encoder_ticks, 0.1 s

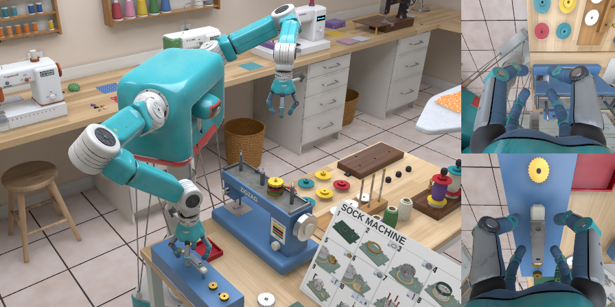R joints 32 103 -71 133 -110 51 -145, 240 -445 116, 1 0 -100, 98 21 1, 62, tips 0 -38 123, 38 0 123, 0 37 123, -37 0 123. L joints 111 50 -87 114 -67 79 94, 367 107 363, 1 0 -100, 98 19 1, 41, tips 0 27 123, 28 0 124, 0 -27 123, -28 0 123. Torso joints 501. Base. Camera 702 -1425 1058, -29 83 -49, 95 33 0
2414,3218,1236,3563,798,2633,403,62,0,-38,123,38,0,123,0,37,123,-37,0,123,3307,2622,1064,3345,1287,2949,3115,41,0,27,123,28,0,124,0,-27,123,-28,0,123,501,0,0,2048

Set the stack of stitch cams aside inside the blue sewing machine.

2420,3229,1241,3570,812,2637,397,62,0,-38,123,38,0,123,0,38,123,-38,0,124,3307,2622,1064,3346,1287,2949,3115,41,0,28,123,28,0,124,0,-27,123,-28,0,123,501,0,0,2048
